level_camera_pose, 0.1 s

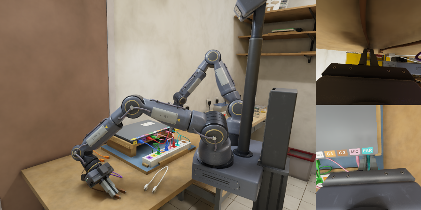R 102 433 1266, -18 97 17, 69 0 73, 9. L -168 525 726, 69 59 -41, 51 -1 86, 8. Base. Camera 543, 0 21 98, 100 -2 0
R525608567482597517569500573009 L458631432569559459551499586008 B500500500

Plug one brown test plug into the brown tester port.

R523608569481596518569500572000 L458631432569559459551500586000
